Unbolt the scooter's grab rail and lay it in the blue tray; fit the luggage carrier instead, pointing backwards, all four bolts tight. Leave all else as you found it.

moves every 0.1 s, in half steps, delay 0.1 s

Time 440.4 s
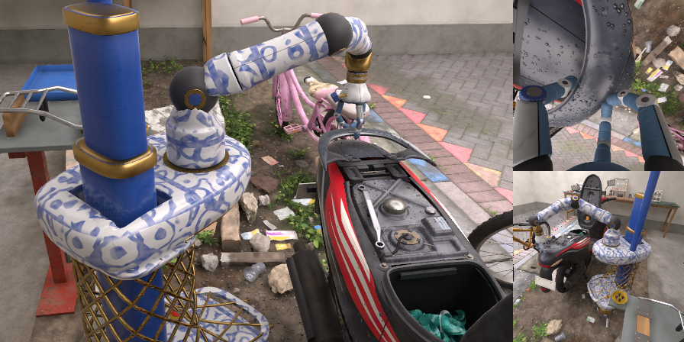C529 R578660604502599488483512598040t500457647i506519639m493519639e544573542

hold
R497496500493500498500
hold
hold
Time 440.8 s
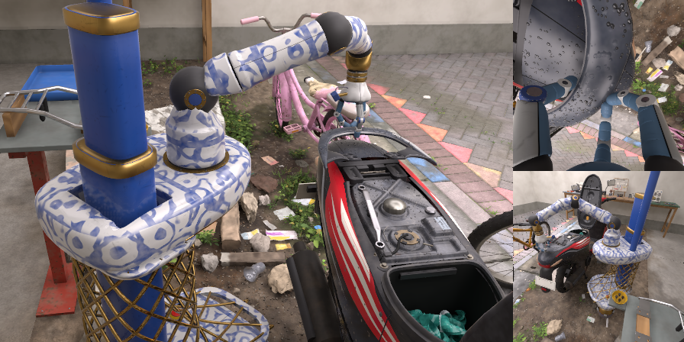C529 R577660604502599487483513598040t500457647i506519639m493519639e543573542

R500496500494500500500
hold
hold
R499494498
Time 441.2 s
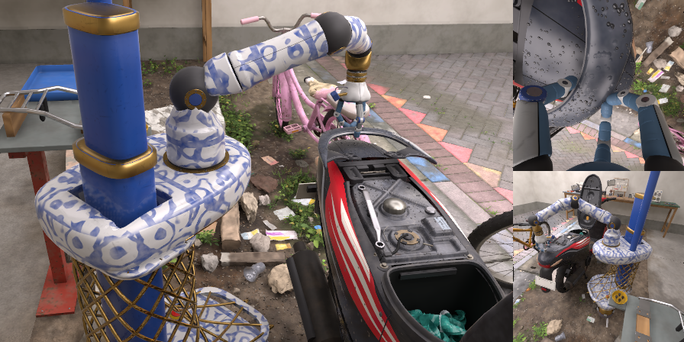C529 R577660604502599487483514598040t500457647i506519639m493519639e543573543

hold
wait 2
R500488500
R500478500
R499466498
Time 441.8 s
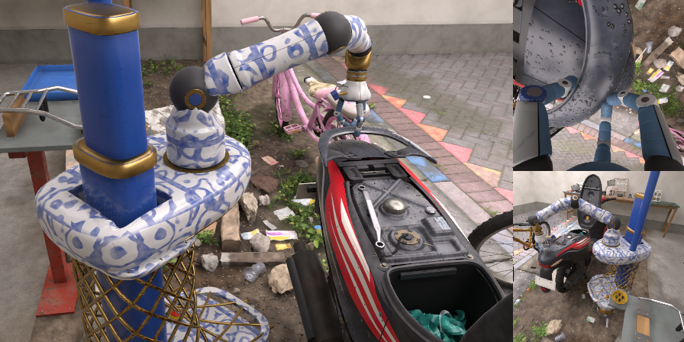C529 R578658604502599487483514598040t500457647i506519639m493519639e543572542

R499456498
R499446498e492484494
R500440500t500540483i489477488e492484497
R502438499e487478503
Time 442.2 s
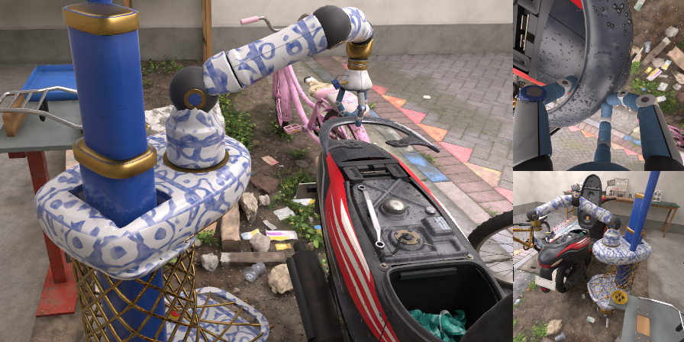C529 R578646604502599487483513598040t500457647i506519639m493519639e542569541

R495438504494498500500e484476506
R479456521494490500500e485482516
R460472543494480500500e484488530
R445482556494472500500e482492537
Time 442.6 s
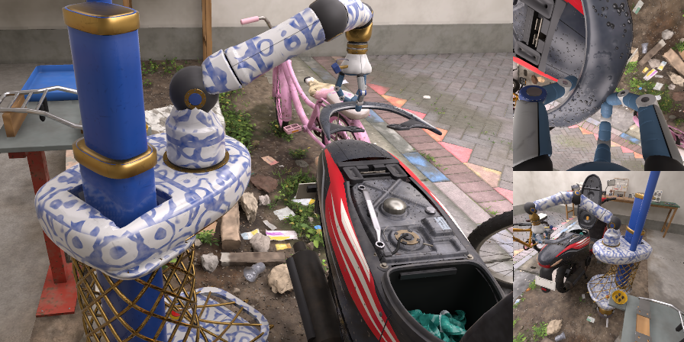C529 R573639609503599487476514596040t500457647i506519639m493519639e539565543

R439484558494468500500e480494538
R430486560494464500500e479494540
R425486563496464498500e477492541
R416486565496462498500e473490542
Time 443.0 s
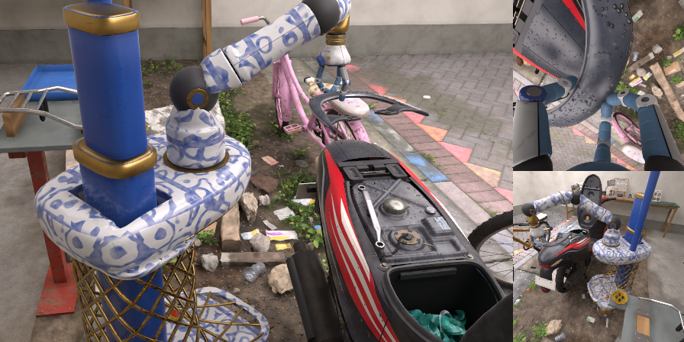C529 R559637622507599488452514587040t500457647i506519639m493519639e536563551

R410484564497458500500
R403484563497456500500
R398484559496456498500
R389484559496452498500e468500546
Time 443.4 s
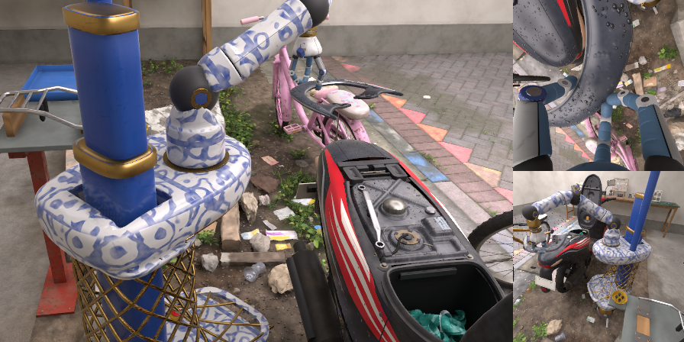C529 R538634636510599490427514567040t500457647i506519639m493519639e530562562

R386486554496452498500
R379488549497450497500
R371486546499448498500
R367486541499446498500e456500544
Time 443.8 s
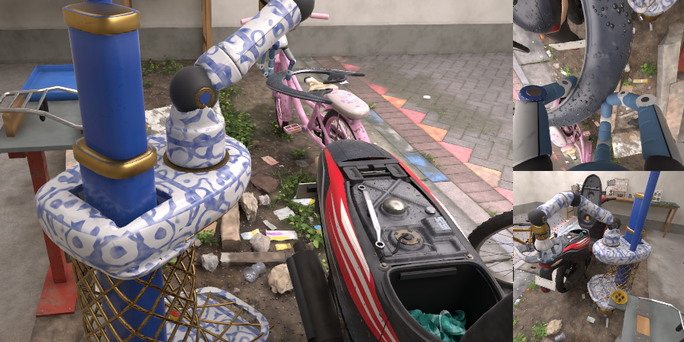C529 R508632649512599495405513530040t500457647i506519639m493519639e522561572

R364488536499446498500e456504544
R361488525497446497500e447498543
R360486518499446496500e443496541
R355488512500444497500i489476488e443500538
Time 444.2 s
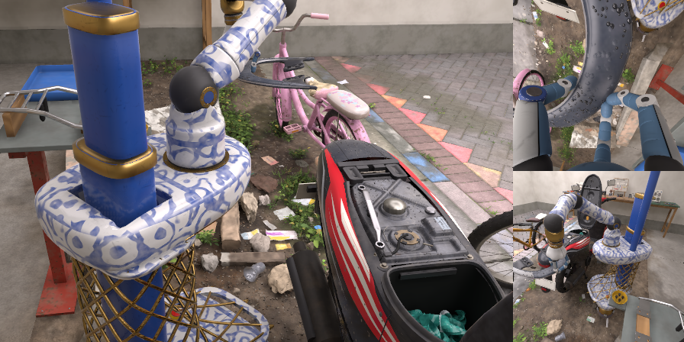C529 R482631654513599499401513494040t500457647i506519639m493519639e511562583

R358490504500444497500
R357492497500442497500
R355492488500442497500
R358492480502444499500e439502527
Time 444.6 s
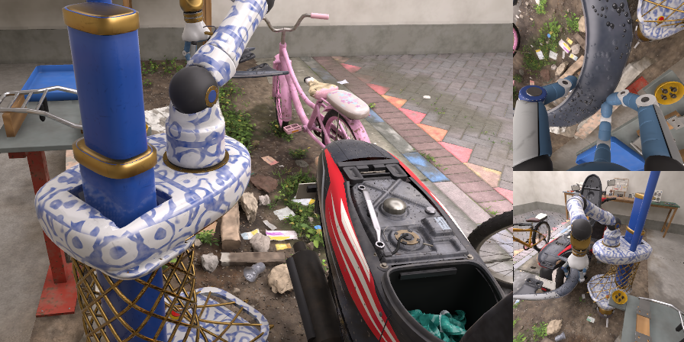C529 R450630654512599504413512452040t500457647i506519639m493519639e497563591

R362492472502444499500e442506524
R368494466502444499500e439504521
R368494461503444497500e437500515
R372496453504446499500e435502514
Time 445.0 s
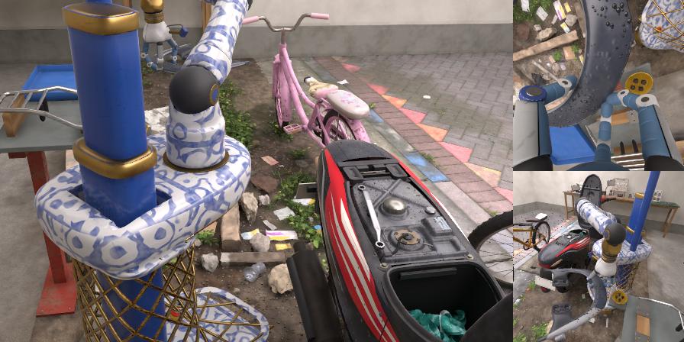C529 R421630647508599508441511420040t500457647i506519639m493519639e483565597

R376496446503446500500e435502511
R385498444503448500500e438504508
R391498438504450499500e437502504
R394498433504450499500e438502501
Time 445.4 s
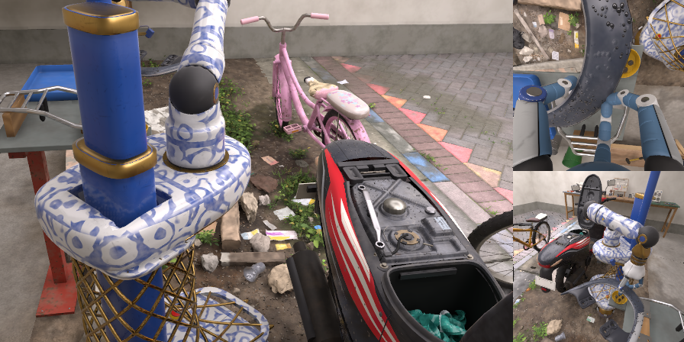C529 R395630635503599510477511403040t500457647i506519639m493519639e468567600

R401498432503450500500e441502499
R407498430504452502500e442504497
R414500429504454502500e445504495
R424500428504456502500e451502492
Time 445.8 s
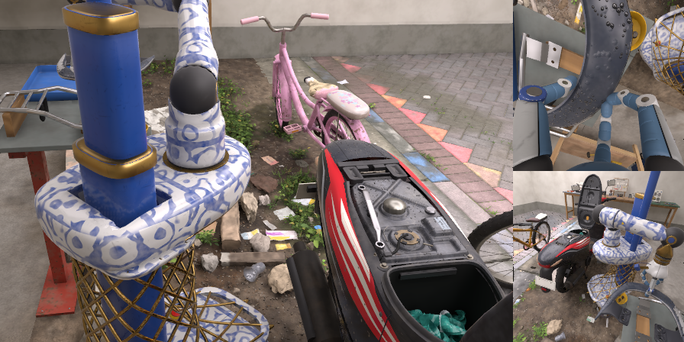C529 R374631620499599510513510401040t500457647i506519639m493519639e455569600

R430500428504458502500e452504491
R437500430504460502500e455504491
R441500432504462502500e457504490
R448500437504466505500e462502490
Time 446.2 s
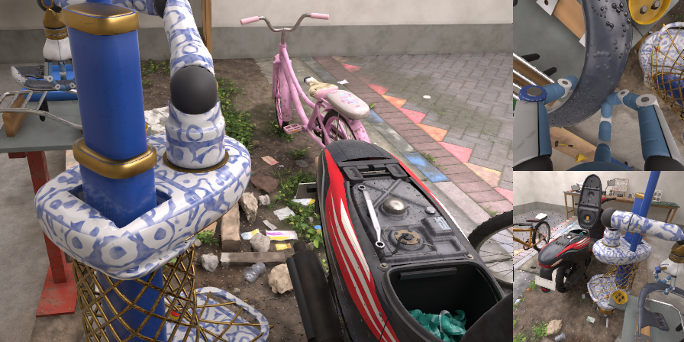C529 R359633604496600509543510410040t500457647i506519639m493519639e443571598

R453502437504468505500e467502489
R460504442504472505500e470502489
R468504451503476503500i490475488m512476487e475502490
R482500470503484503500e486498493
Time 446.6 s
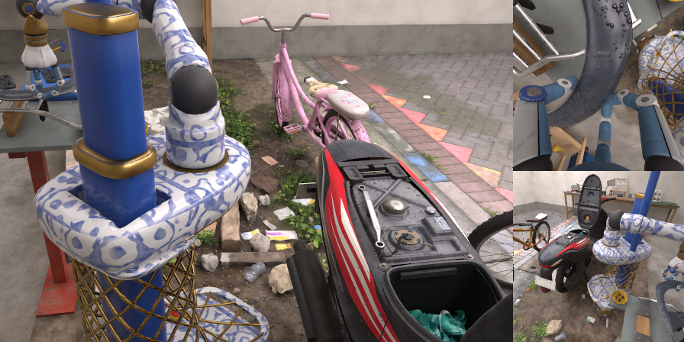C529 R350635591493600507562510423040t500457647i506519639m494519639e435572596

Re499496498
hold
R501494502507502505500
R500496500510502505500
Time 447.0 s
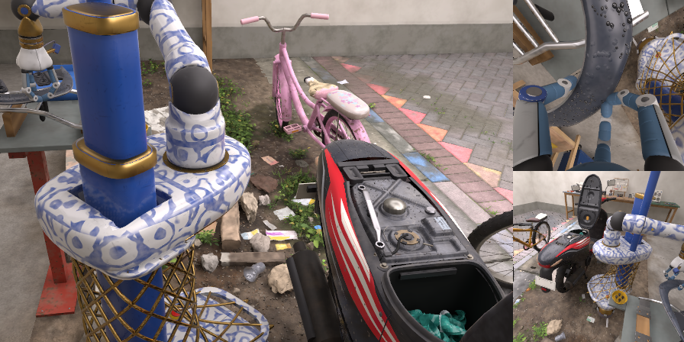C529 R349635591492599509563511423039t500457647i506519639m494519639e435572595

hold
R502494499507500505500
hold
hold
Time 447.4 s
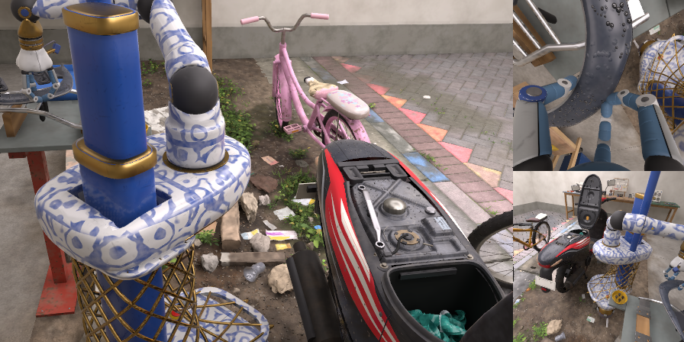C529 R350635591492599511563513423039t500457647i506519639m494519639e435571595

hold
R500494500 B499502497
B497506492
R500496500504500505500 B496511486
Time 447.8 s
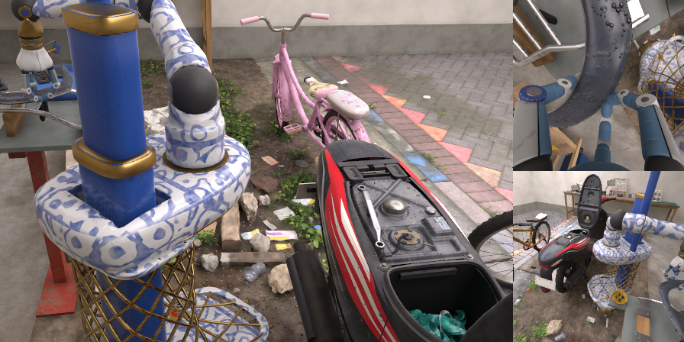C529 R349635592492599511562513422039t500457647i506519639m494519639e435571596

B494516480
B492520475
B491523470
B490527466
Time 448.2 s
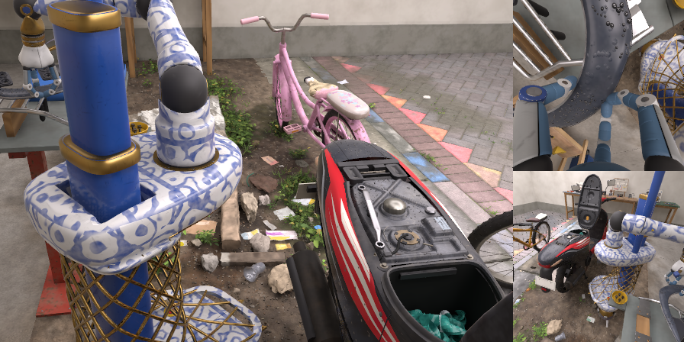C529 R347635603492599511556514418039t500457647i506519639m494519639e433571600

B489530462
B488532459
B488534457
B487536455
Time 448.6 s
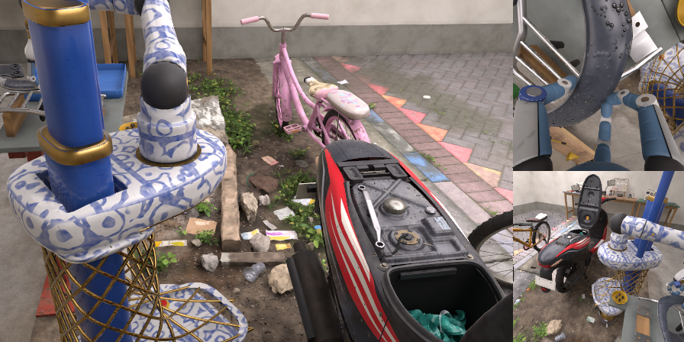C529 R345635621493599512546514412039t500457647i506519639m494519639e431571608

R498494501 B487536454
B487536454
B487535455
B487535456
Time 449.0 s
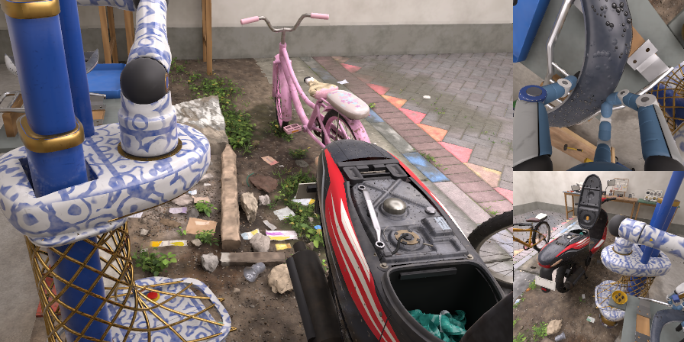C529 R346635642495599513533514407039t500457647i506519639m494519639e429571617

B488533458
B489530462
B490527465
B491524470
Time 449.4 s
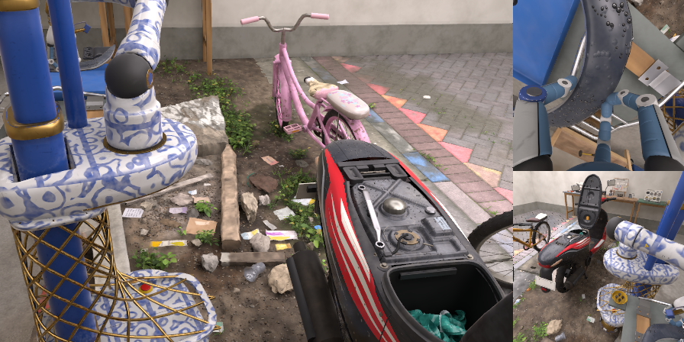C529 R349635661497599513520514403039t500457647i506519639m494519639e428571625

B492520474
B494516479
B495512485
B497508491
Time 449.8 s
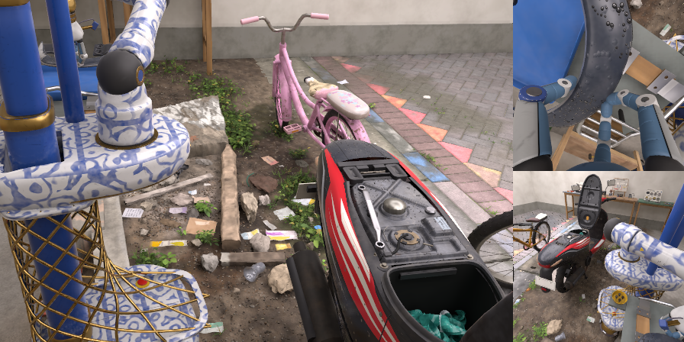C529 R351635669498599514515514402039t500457647i506519639m494519639e428571629

hold
hold
hold
hold
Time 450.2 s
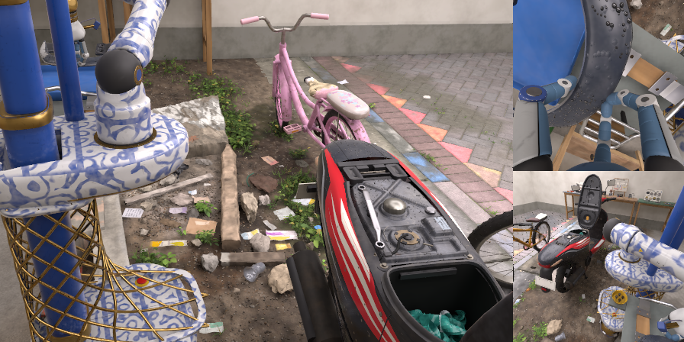C529 R352635669498599514515514402039t500457647i506519639m494519639e428571629

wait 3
Rt500541483i491474489m512475487
hold
hold
R497498505
R492502515
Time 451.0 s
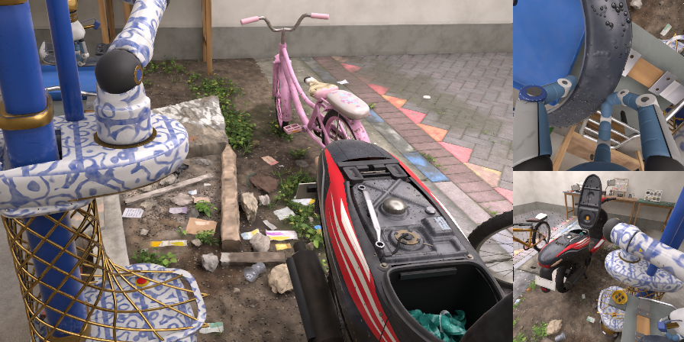C529 R351635670498599514515514402039t500457647i506518639m494519639e427572630

R485508526507500502500
R480512538508500501500
R474516552508500501500
R469520562508498501500
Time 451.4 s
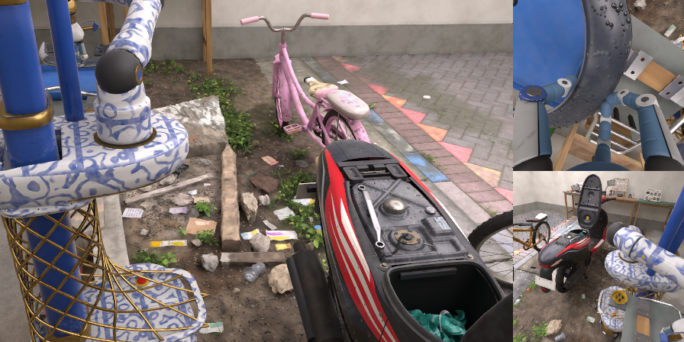C529 R347639678497599515515515402039t500457647i506518639m494519639e421575631

R466524564510498502500e442536513
R466522564511500501500m511476488e440538510
R467524563511500501500e436536505
R470528560e436532503
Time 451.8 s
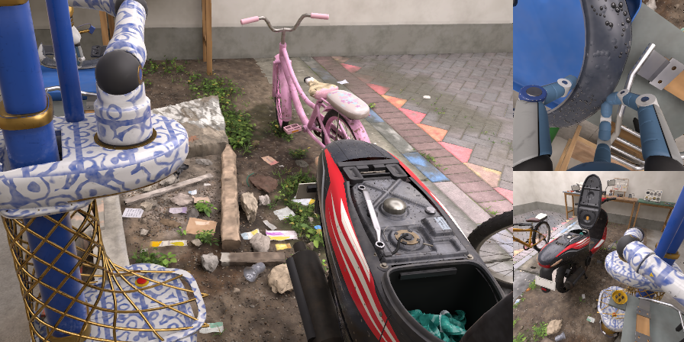C529 R340645692498598517515517403039t500457647i506518639m494519639e407584633

R475534551510500502500
R480538541
R484544530
R489548520
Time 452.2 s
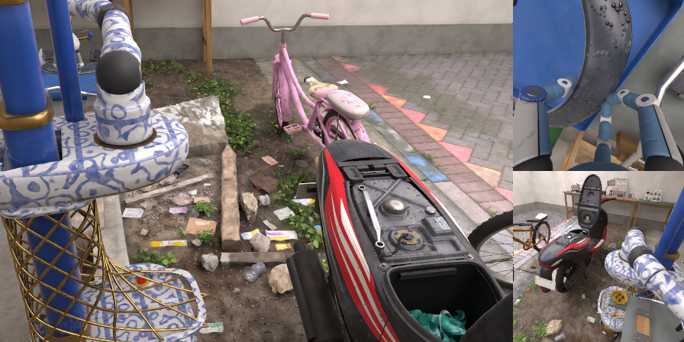C529 R335654701497598519515519403039t500457647i507518639m494519639e395592632

R493548514
R497544508
R497538503
R498530501
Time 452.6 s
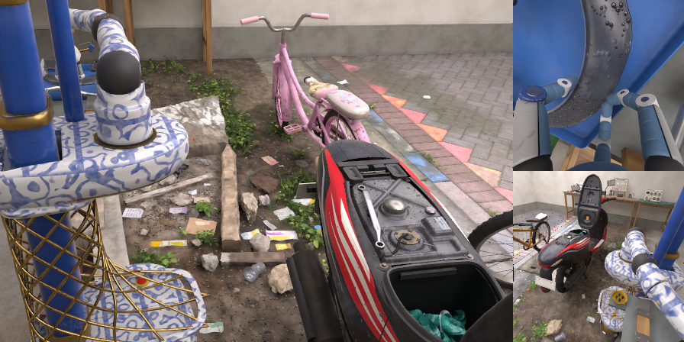C529 R334666703497598519515519403039t500457647i507518639m494519639e392599632

R500518503
R498510501
R498502501
hold
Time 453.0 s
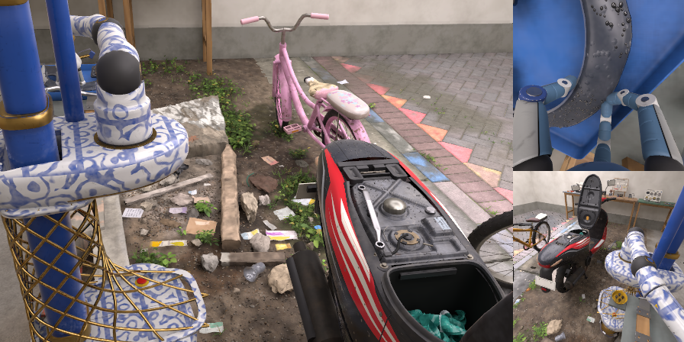C529 R334669703497598519515519403039t500457647i507518639m494519639e392600632

hold
Rt500541483i492475490m510476488
hold
hold
R497492503
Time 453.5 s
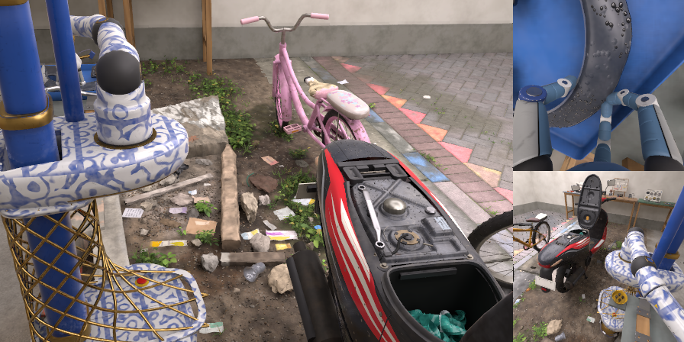C529 R334669703497598519515520403039t500457647i507518639m494519639e392600632

hold
hold
R500494503
hold
hold
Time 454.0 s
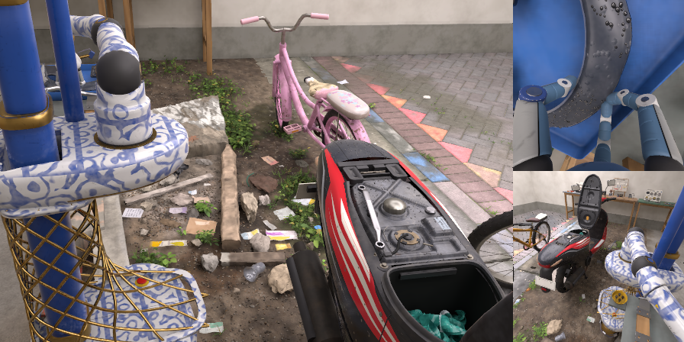C529 R334669703497598519515520403039t500457647i507518639m494519639e391601632

R498496501
R500500503
R500504503
R498506501
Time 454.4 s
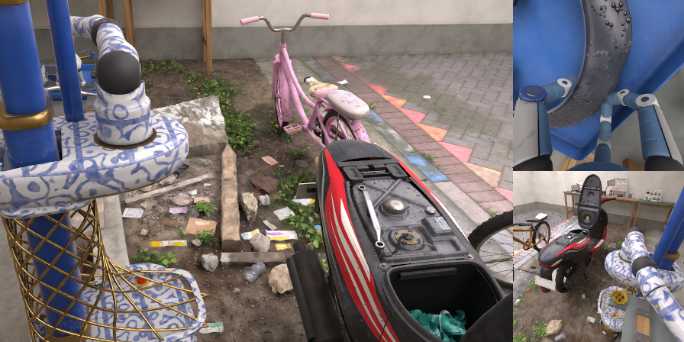C529 R334670704497598519515520403039t500457647i507518639m494519639e391601632

R498504501
R498504501
R498504501
R498506501
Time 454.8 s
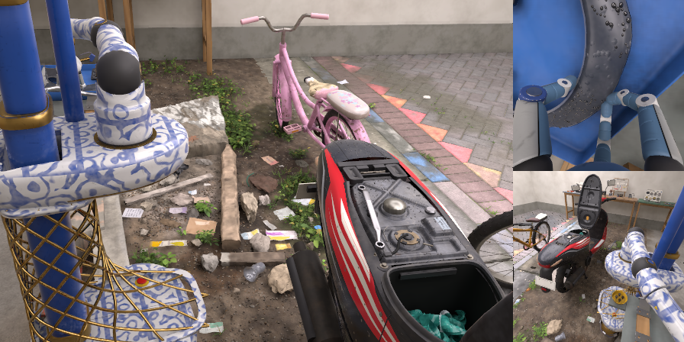C529 R334672703497598519515520403039t500457647i507518639m494519639e391602632

R500506503
R500494500i487478487m513478487
hold
hold
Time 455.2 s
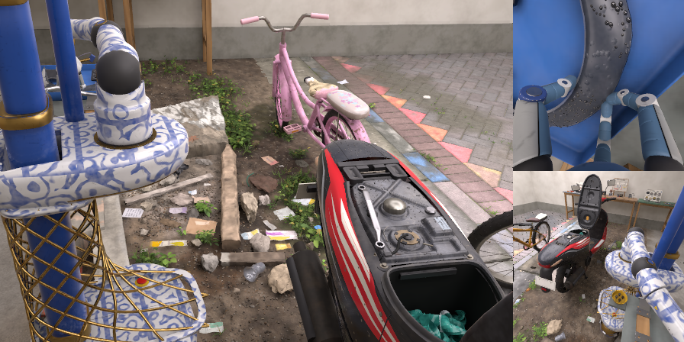C529 R334673703497598519515520403039t500457647i507518639m494519639e391602632

hold
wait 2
R500500506500500500500t500526493i490490493m510489493
R500502506t500505499i498497499m502497499
R498504504t500499500i501500500m499500500
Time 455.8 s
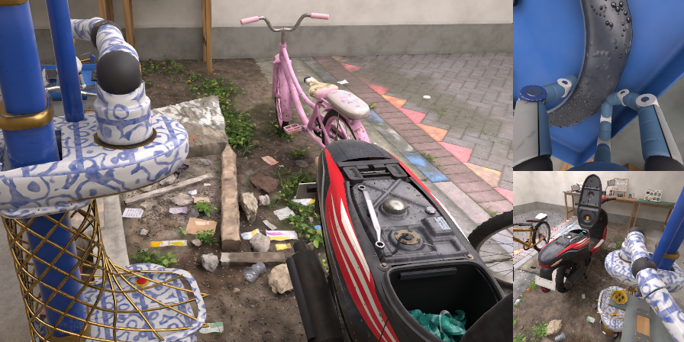C529 R334673704497598518515518403040t500457647i506519639m494519639e388603631

R500502503t500498500
R500494503t500499500i502500501m498501501
R498482501t500499500i503501501m497501501
R498472501t500494500i515505504m486505504
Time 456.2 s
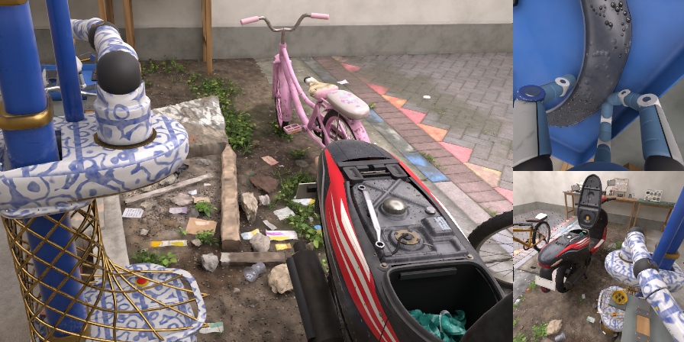C529 R334671704497598519515519403045t500454647i509520639m492521639e389602631

R500466500t500493500i528505506m473505506
R500456500t500496500i525504506m475504506
R500446500t500501500i518501504m482500504
R499440498t500503500i508499502m491499502
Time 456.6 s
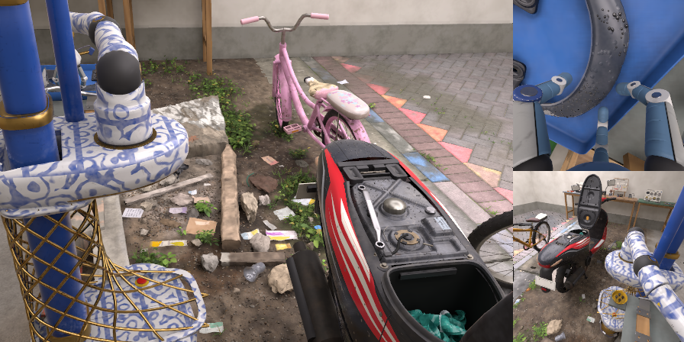C529 R334663704497598519515520403073t500448647i533524646m468525645e390597631

R499438496500502500500i499495501m500495501
R494440481500512500500t500506500i492493500m507493500
R489444462500524500500t500511500i490493500m510493500
R484448448500534500500t500512500i489493500m511493500e520460499
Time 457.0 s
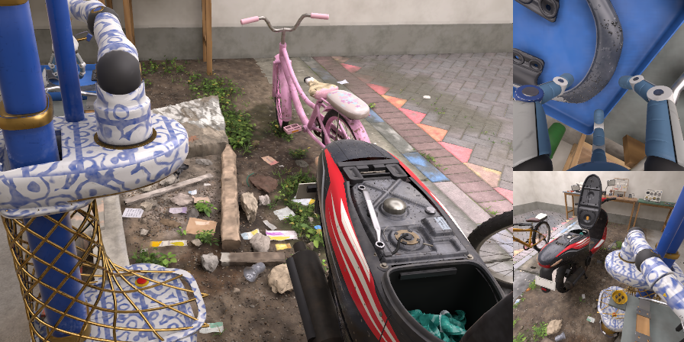C529 R333650701498598520509520402066t500453647i533519647m467519647e391588631

R483450438500540500500t500512500i495497500m506497500
R482452431499544498500t500513500i495497500m505497500
R483452425499550498500t500505499i494497498m506497498
R484458421499554498500t500515494i478487490m521488490
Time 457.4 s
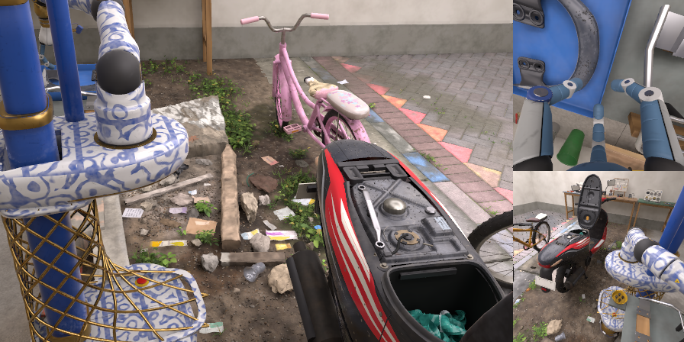C529 R329640687504598520479521405043t500469647i525514647m476514647e394579629

R485462418499554498500t500504500i499499500m501499500
R488468415499556498500t500510498i492495497m508495497e495470485
R489474414497558500500t500495503i510506505m490505505e495476488
R493482419497556500500t500497502i507504503e495478488
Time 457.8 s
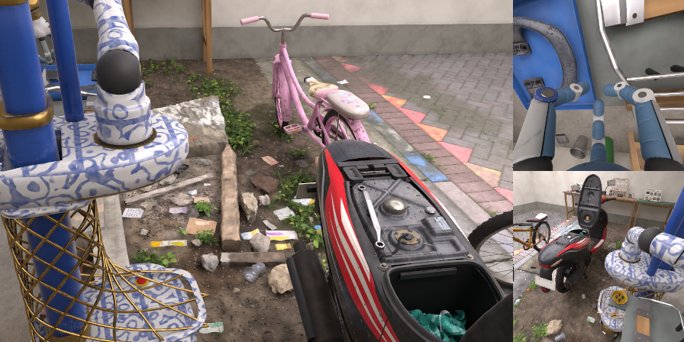C529 R327632669512598517442521421022t500478645i515508644m485509644e393571626

R495490417499556498500t500496502
R497498420499554498500m497502501
R500504426497552500500i501501500
R503508434497548500500
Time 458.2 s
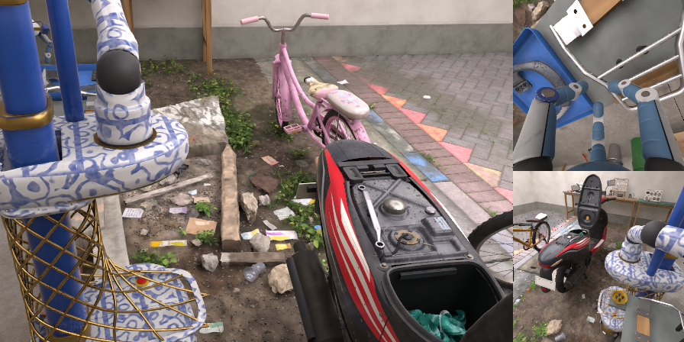C529 R326631652518598511415521451036t500474647i522513647m478512647e393566623

R504514441499542498500
R505520448500538500500e504500502
R505524456498530501500e504504505
R503516476497518500500
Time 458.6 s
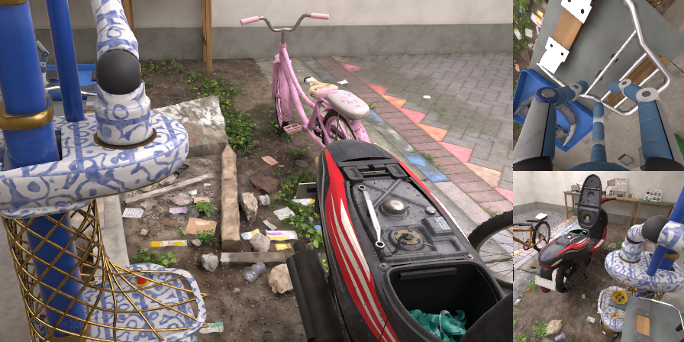C529 R327634639520598506404521479036t500474647i522513647m478513647e394564623

R501506492
hold
hold
hold
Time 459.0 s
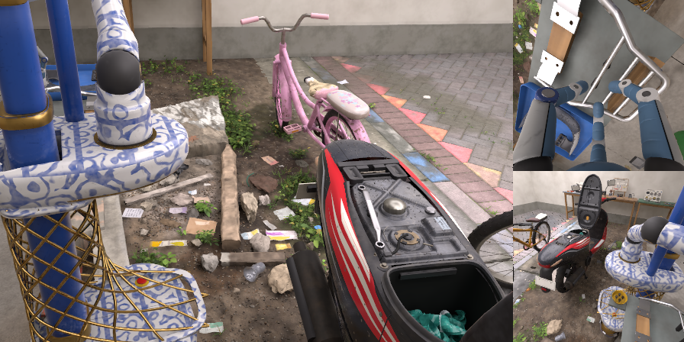C529 R327636637521598503404521484036t500474647i522513647m478513647e394565623

hold
hold
R502500499
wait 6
R500510500
R501522502
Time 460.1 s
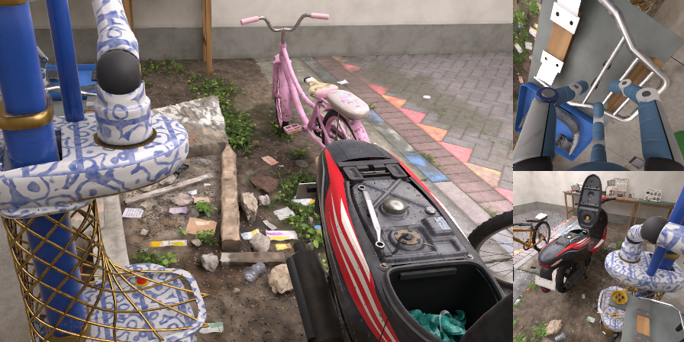C529 R327637637521598503404521484036t500474647i522513647m478513647e394565623

R503536503
R505546503
R505552503500498500500
R504550505e503526513
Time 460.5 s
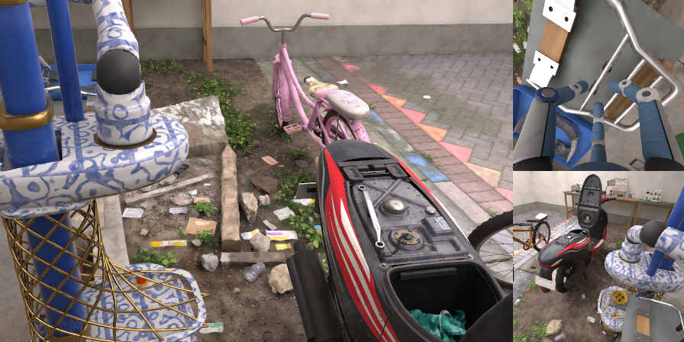C529 R328646638521598503404521483036t500474647i522513647m478513647e394568625

R504542505
R505532503
R506526500
R504522499
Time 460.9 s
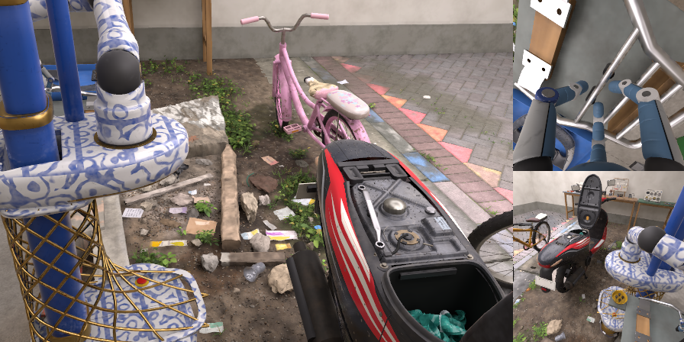C529 R329654639521598503404521483036t500474647i522513647m478513647e394572627

R504516499
R503510500
hold
R501502502
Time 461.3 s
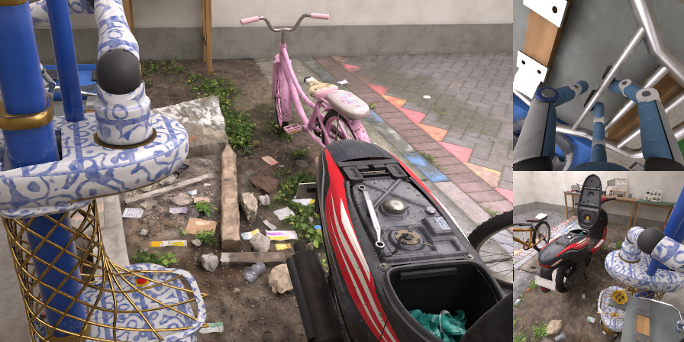C529 R330657639521598504404521483036t500474647i522513647m478513647e394573627

Rt500504500i497498500m502498500
Rt500506500i495497500m504497500
Rt500506500
Rt500506500i495497500m504496500
